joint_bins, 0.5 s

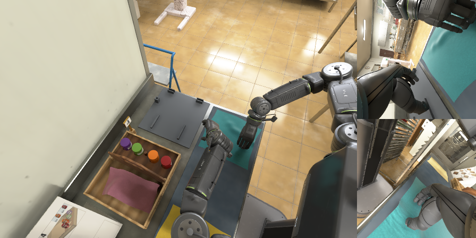R joints 66 82 -93 125 107 -49 -68, 320 -238 19, 0 0 -100, -9 100 0, 38, tips 13 14 104, 18 65 105, 4 65 105, -10 65 102, -23 67 92. L joints 85 11 -96 98 48 -48 9, 504 -143 111, 50 2 -87, -9 100 -3, 50, tips 13 -8 104, 18 -70 105, 3 -71 105, -11 -71 102, -23 -73 92. Torso joints 757. Base. Camera 391 239 857, 29 -44 -85, -86 -51 -3

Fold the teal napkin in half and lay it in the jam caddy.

128 127 128 129 126 129 130 74 128 138 126 128 123 127 128 125 128 128 123 128 128 124 128 128 128 128 128 128 128 128 159 128 128 128 128 128 128 128 128 128 128 128 128 128 128 128 128 128 128 128
